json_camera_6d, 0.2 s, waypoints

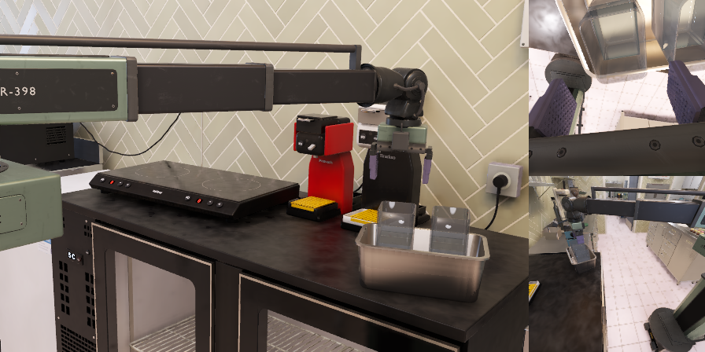R 279 -3 1224, -2 98 21, 95 8 -29, 94. Base. Camera 478, 2 -98 -21
{"arm": {"position": [0.279, -0.003, 1.224], "rotation": [0.299, -0.193, 0.935, 0.954, 0.085, -0.287], "gripper": 0.094}, "base": [0.000, 0.000, 0.000]}

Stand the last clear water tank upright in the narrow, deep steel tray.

{"arm": {"position": [0.280, -0.021, 1.220], "rotation": [0.299, -0.193, 0.935, 0.954, 0.084, -0.288], "gripper": 0.094}, "base": [0.000, 0.000, 0.000]}
